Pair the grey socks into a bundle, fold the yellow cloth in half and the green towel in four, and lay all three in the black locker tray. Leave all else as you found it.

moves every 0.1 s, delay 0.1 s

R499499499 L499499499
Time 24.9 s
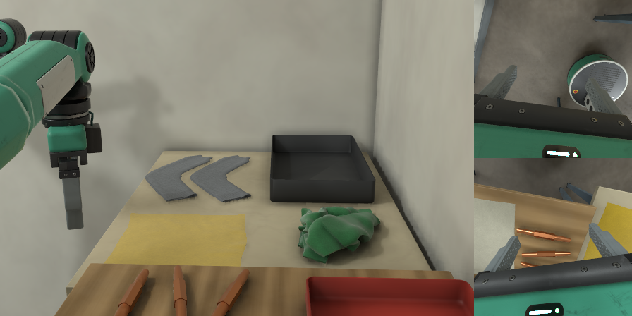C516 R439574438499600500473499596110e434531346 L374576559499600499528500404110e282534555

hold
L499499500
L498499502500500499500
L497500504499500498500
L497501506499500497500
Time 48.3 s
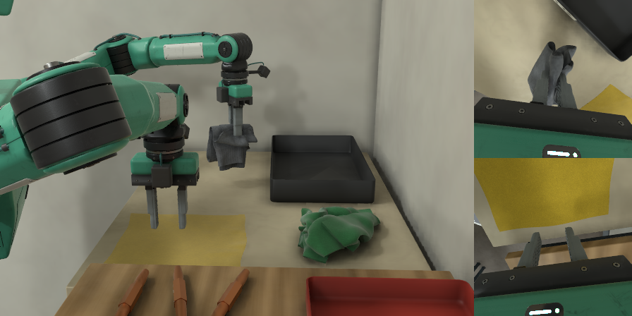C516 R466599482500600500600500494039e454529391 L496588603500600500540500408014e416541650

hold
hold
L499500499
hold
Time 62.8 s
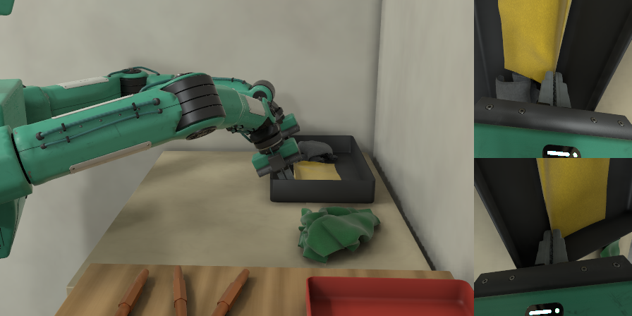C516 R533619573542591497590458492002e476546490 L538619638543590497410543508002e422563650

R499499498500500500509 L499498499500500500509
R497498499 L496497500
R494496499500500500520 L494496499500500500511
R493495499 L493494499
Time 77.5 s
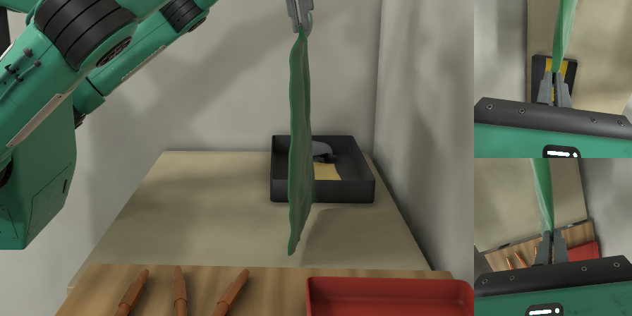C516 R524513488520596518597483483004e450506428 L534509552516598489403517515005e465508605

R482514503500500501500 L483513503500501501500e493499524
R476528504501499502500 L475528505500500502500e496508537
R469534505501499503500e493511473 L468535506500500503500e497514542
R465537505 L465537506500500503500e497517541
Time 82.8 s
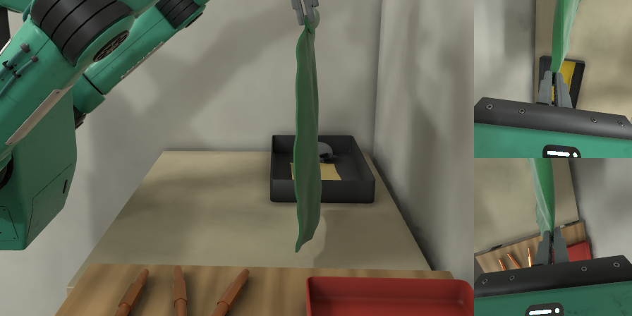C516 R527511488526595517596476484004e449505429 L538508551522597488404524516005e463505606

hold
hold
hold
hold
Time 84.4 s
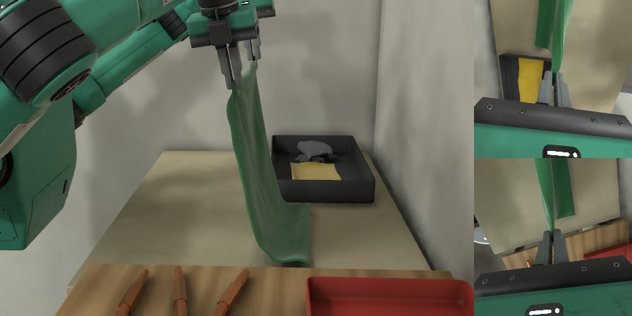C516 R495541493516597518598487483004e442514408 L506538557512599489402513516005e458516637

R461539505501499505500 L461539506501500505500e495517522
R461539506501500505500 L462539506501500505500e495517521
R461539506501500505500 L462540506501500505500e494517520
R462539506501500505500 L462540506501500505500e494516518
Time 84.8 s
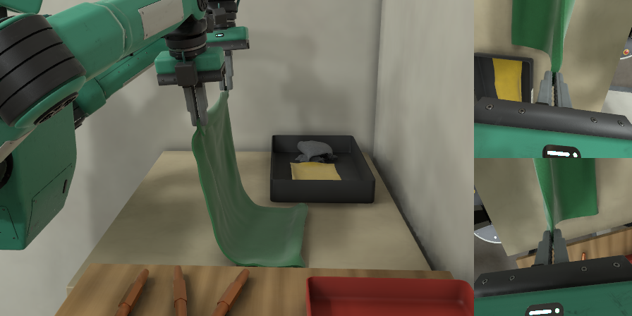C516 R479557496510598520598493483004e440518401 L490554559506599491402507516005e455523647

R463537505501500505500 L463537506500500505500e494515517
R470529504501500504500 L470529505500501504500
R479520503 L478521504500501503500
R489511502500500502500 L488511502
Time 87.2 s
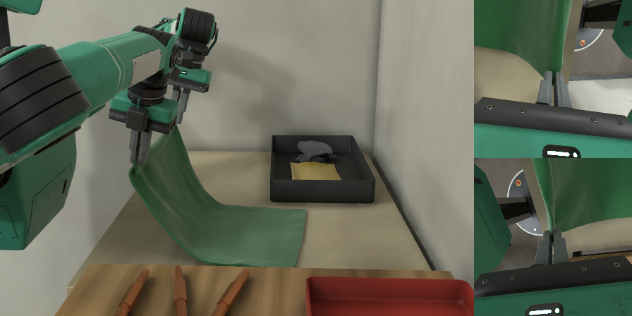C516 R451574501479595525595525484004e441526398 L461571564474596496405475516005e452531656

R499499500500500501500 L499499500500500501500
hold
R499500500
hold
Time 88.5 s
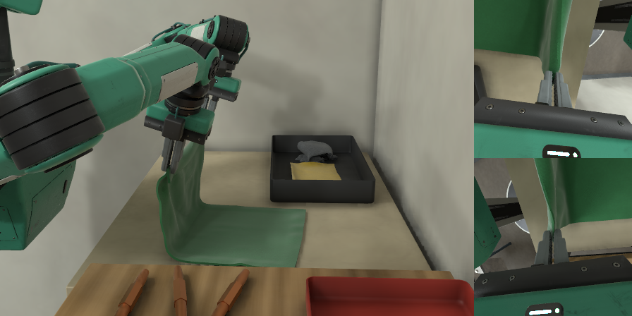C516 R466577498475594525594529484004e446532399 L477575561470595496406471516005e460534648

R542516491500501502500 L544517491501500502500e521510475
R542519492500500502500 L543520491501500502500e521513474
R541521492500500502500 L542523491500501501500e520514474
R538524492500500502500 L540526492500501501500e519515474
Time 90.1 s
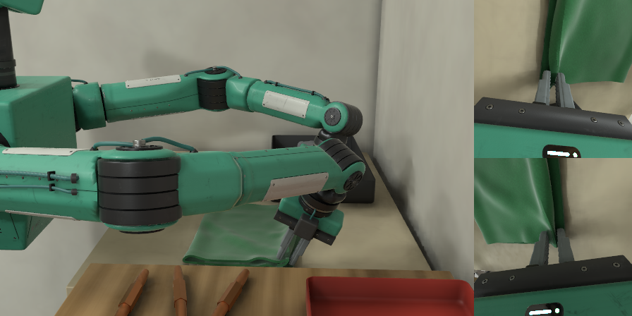C516 R520618486465589528590541483011e466557415 L532618550458591499410459517010e484558611

R504498499500500500509 L504499499500500499509
R504498499 L504498500
R503497500 L503496500
R502491500 L503487499e501494491
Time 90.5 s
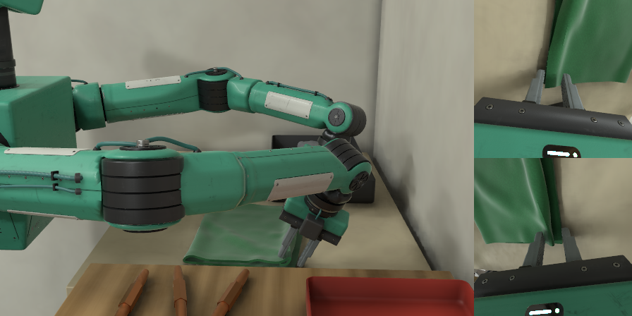C516 R522618486465589528590541483028e467557416 L534618550459591499410459517027e484559609

R502483500501498499500 L501477498500498500500e499487493
R502474503503488497500 L492466495502488497500
R502469508505477495509e507489517 L482463491504476493510
R501472518507469494500e511490525 L470473486504468491500
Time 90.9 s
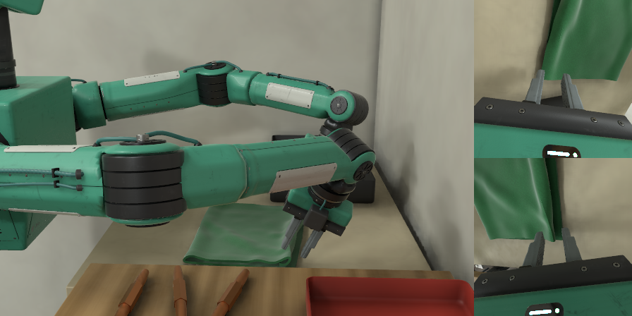C516 R523612486464589527591540490028e467555417 L534610548460592497409461510027e483553610

R500480525508465493511 L460489483504464490509
R498491531508463493500 L454500480504462490500
R498499534508462492509 L453503479505461490509e485479524
R497504535509463492500 L453504479505462491500e488475511
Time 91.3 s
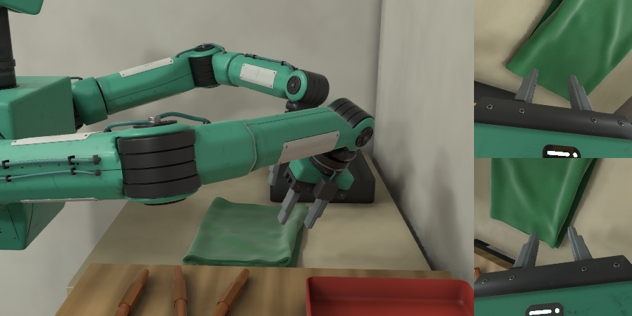C516 R524603496462591519588529539047e471552427 L519603542478597488411475462047e477544624

R496505534509463493510 L453504479504462491510e490473502
R496509532508463493500 L453505479504462490500e492470492
R497513531508463492504 L453506479504462490504e494467481
R497520525509465492500 L456514480504464491500e498471470
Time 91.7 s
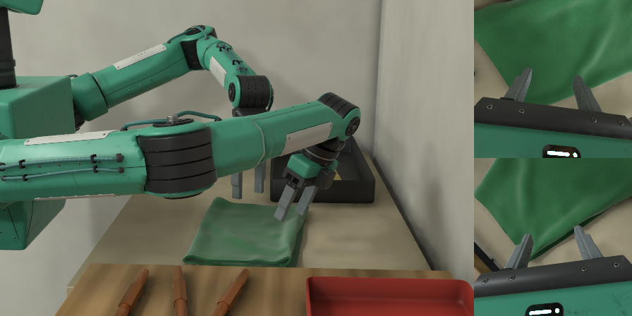C516 R523606510464593510557513581066e476554439 L500605533499599489442491419066e472532626

R498526519508469494500 L462522483504468492500e502479464
R499526511505481496500 L474527488502480495500e505492471
R499521505 L486527494
R499515502 L494522498
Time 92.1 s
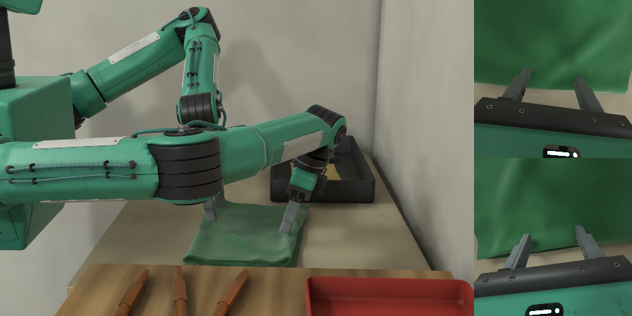C516 R522616518469595506519500598070e478560446 L485613527514599498481500402070e472522613

R499511501 L498516500500500501500
R499508500 L499510500
R499508500 L500506500
R499508500 L500504500
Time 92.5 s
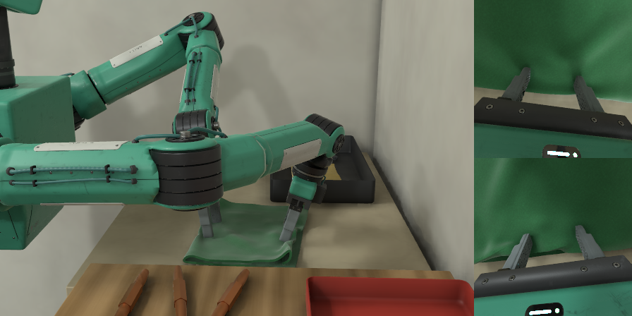C516 R522619519470595506518500598070e478562446 L484621526514599497482500402070e474525611

hold
hold
R499507500500500500490 L499504500500500500490
R500507500500500500490 L499503500500500500490
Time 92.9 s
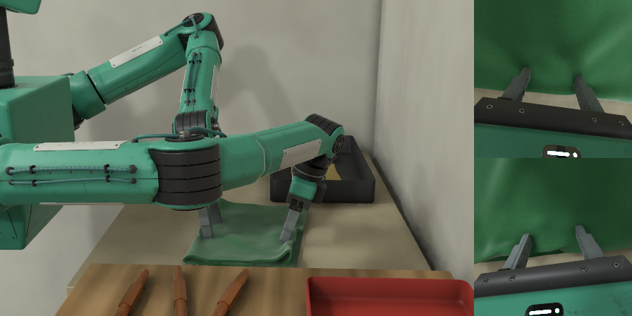C516 R522619519470595506518500598067e478562446 L484621526514599497482500402069e475526611

R500506500500500500490 L499503501501500500490
R500505499501500501490 L498503501501500500490
R500504499501500501490 L498503501500500500490
R500504499500501500490 L498503501500500501490
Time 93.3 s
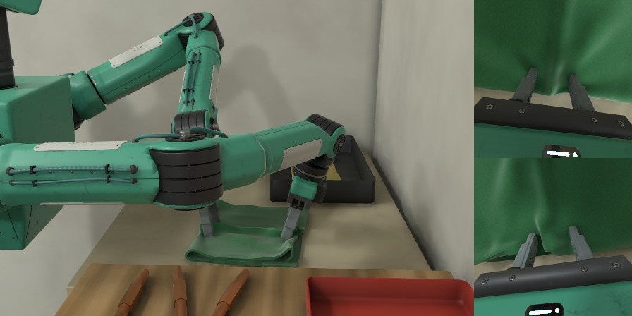C516 R523619519469595506518500598042e478562447 L483621526514599497482500402042e474525611

R500503500500501499490 L498502501500500501490
R501502500500500500490 L498502501501500500490
R500499499500500500490 L498500501501501500490
R500495499500500500490 L498495501500501500490
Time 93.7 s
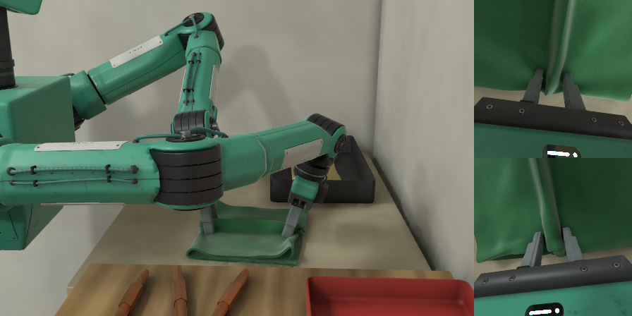C516 R523619519469595506518500598024e478562447 L483621526514599498482500402023e474525611

R501487501500501499490 L499487502500500501490
R501477503500501499490 L500477503500500500490
R501465505500500500493 L501465505500500500493e489484511
R502456505500500500493 L501456506500500500494e486481513
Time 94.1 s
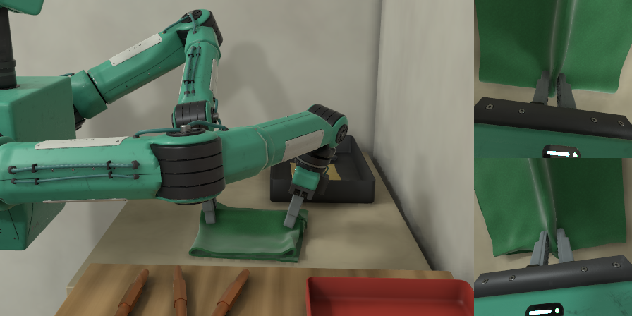C516 R524613520470595506518500598011e478559447 L484614527514599497482500402009e473523613

R503452506500500500495 L502452507500500500495e485482514
R503452506501501500495 L502452507501501500495e485484514
R504453504503506499495 L504453513503506500495e486488516
R505455501506513498500 L507454519504512499500e486491520
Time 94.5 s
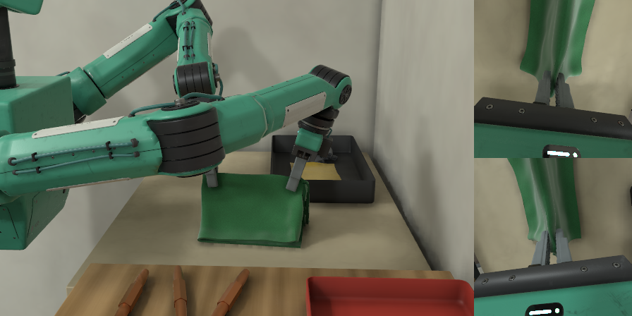C516 R525593522470595507519499598010e478550451 L485594530514599498480500402009e466515619

R507457503509518497500 L513457527505517499500e486495524
R510461507510520496500 L519461534507520498500
R514468513511521495500 L525468541507521497500
R516476518511521494500 L530476545507521497500
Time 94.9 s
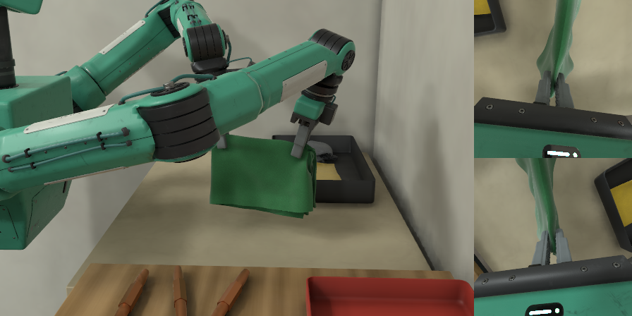C516 R529576524478594525542486590010e476543448 L492577542516599501457508410009e460512630

R518485523510521493500 L534485548507520496500e489513530
R519492525509521493500e499497501 L536491549506520496500e489514529
R518495526509521492500 L538494549506521495500e490517528
R517496526509521491500 L539496549506521495500e492519526
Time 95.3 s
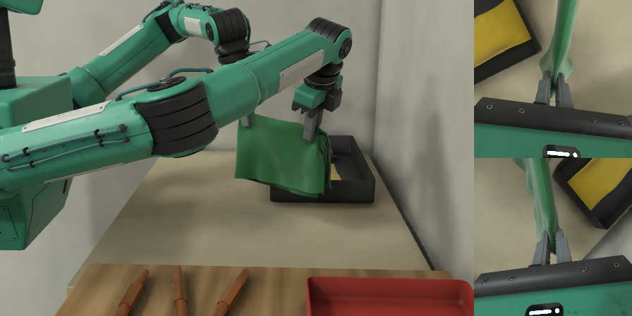C516 R537571534496591541564471571010e475541447 L507571562522598503434517427008e455517643

R516497527508521491500 L540498547505521494500e492519524
R516497528507521490500 L541498546505521494500
R516497530506521489500 L541497546505520493500
R515497530506521489500 L542497545504520493500
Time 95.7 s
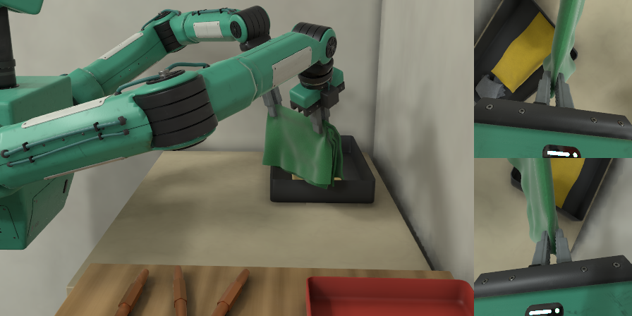C516 R544570546521585548577456546010e475539448 L523571581529596501417526451008e451525653

R514497531505521489500 L543497543503521493500e496517513
R514498531504521489500 L543498542503521493500e498515510
R514500532503521488500 L544499541503521492500e501516507
R515503532503521488500 L545502539502521492500e505517504
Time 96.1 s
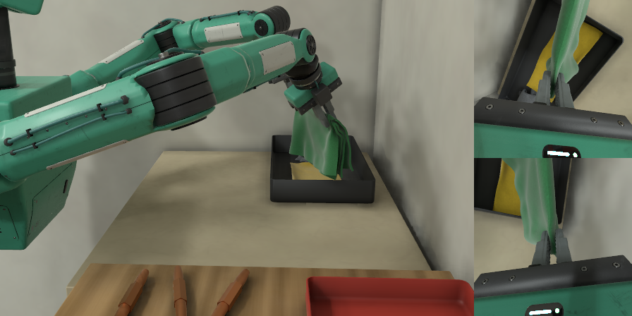C516 R551569559546578542579442519009e474534457 L541570599537593494409535478008e449532659

R516508532502521489500 L547507536501521492500e510518499
R518512530501520490500 L547511532501519493500
R523516527500514493500 L542517528501512496500
R527519522 L536520524501505498500
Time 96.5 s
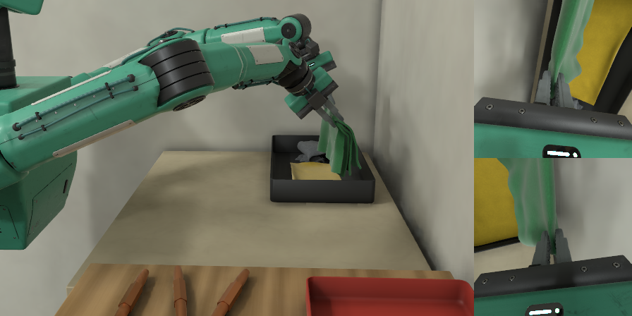C516 R557573571565570530574433499009e472530476 L558573612541590484409542502008e452539660

R523519515 L526518516
R516515508500501499500 L517514510
R507507503 L507506505
hold
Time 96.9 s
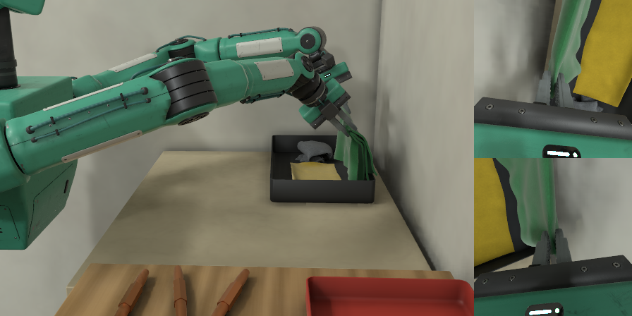C516 R568581579568569526572431495009e473539490 L571581620542589483410543506008e458544656

hold
hold
L500499499
hold
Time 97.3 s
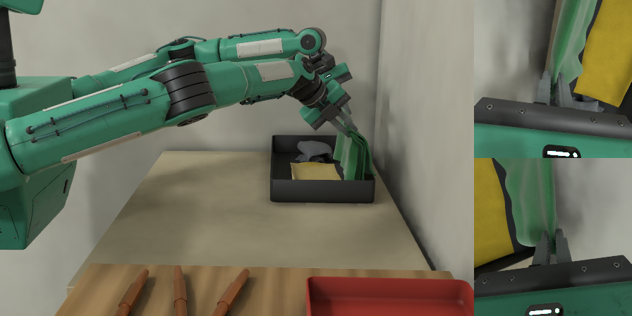C516 R568581580568569526572431495009e473540492 L571581620542589483410544506008e458544655

hold
hold
hold
hold
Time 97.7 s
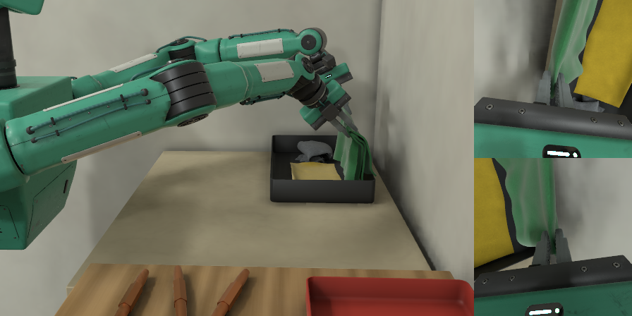C516 R568581580568569526572431495009e473540492 L571581620542589483410543506008e458544655

hold
hold
hold
hold
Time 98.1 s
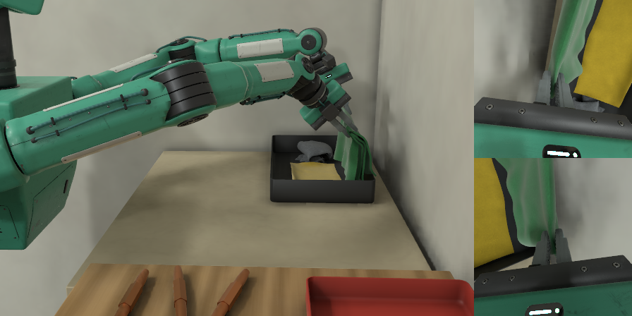C516 R568581580568569526572431495009e473540492 L571581620542589483410543506008e458544655

hold
hold
hold
hold
hold
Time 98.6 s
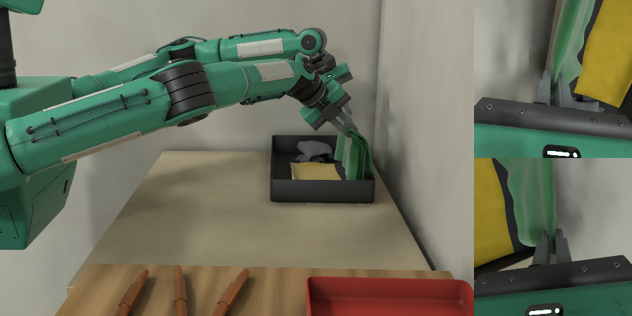C516 R568581580568569526572431495009e473540492 L571581620542589483410543506008e458544655

hold
hold
hold
hold
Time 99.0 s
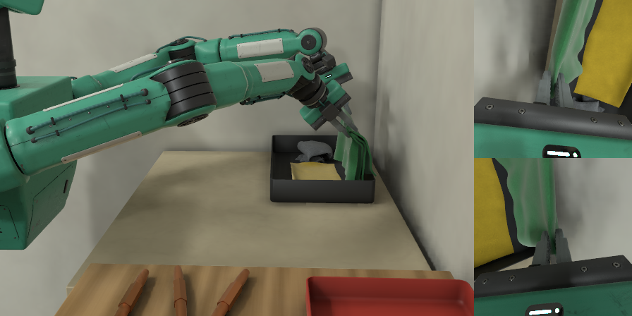C516 R568581580568569526572431495009e473540492 L571581620542589483410543506008e458544655

hold
hold
hold
hold
hold
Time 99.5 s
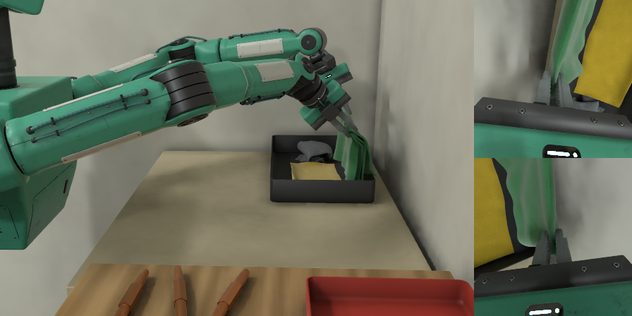C516 R568581580568569526572431495009e473540492 L571581620542589483410543506008e458544655

R496507497 L496506499
R492516497 L492515499e496505506
R486524498 L486523500e491508512
R480527499 L480527501e487510516
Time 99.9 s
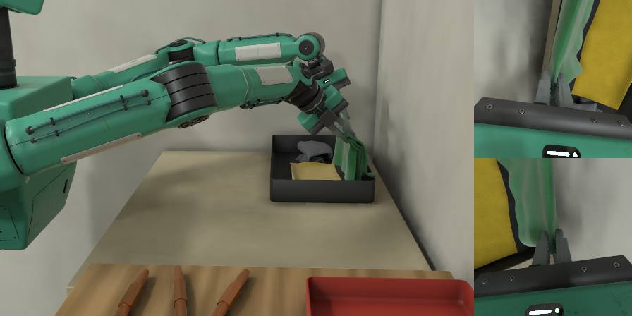C516 R566585579568568526572431495009e473541490 L569586620542589483410544506008e457545657

R475529500500501504500 L476528501500501502500
R473528499500501508500 L474527501500501505500
R473527499501500512500 L473527501501500507500
R472527500501500514500 L472528501502500508500
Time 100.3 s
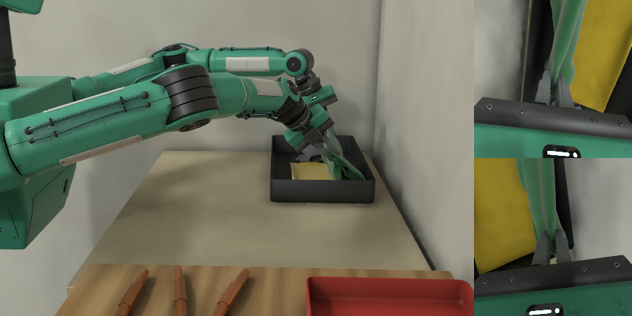C516 R556597580563573526576436495009e474542487 L560597621538591482408540506008e452549663

R472527500501501514500 L472527502501500508500
R471527500501501514500 L472526502501501508500e493507507
R470526500501500515500 L470525502501501509500e493504506
R470522500500500514500 L471522502501500509500
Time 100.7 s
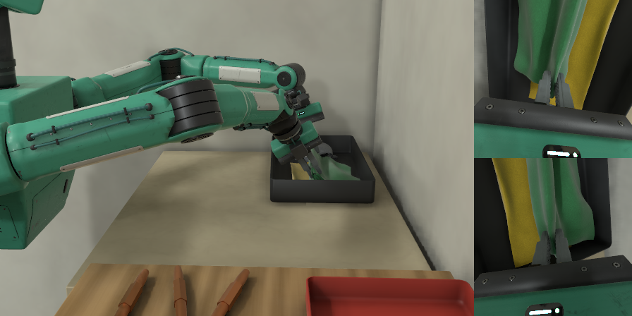C516 R545609581548583528587452493009e476546485 L548609622529594484405530507008e447552668

R475517500500500511500 L475517502501500507500
R481511500500500508510 L481511502501500505510
R486504499500500505507e500501501 L486504501501500503507
R488499499500500503516 L489499500500500502513
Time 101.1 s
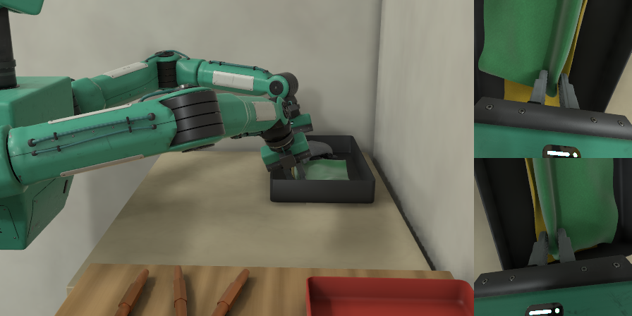C516 R536615581536589528593464493020e477550483 L540615623521597485403522507019e444554670

R490496499 L490496499
R490493500 L491492499
R494478499500500501497 L494476499501500503500
R497463498500500503500 L497459498501500506500e509485491
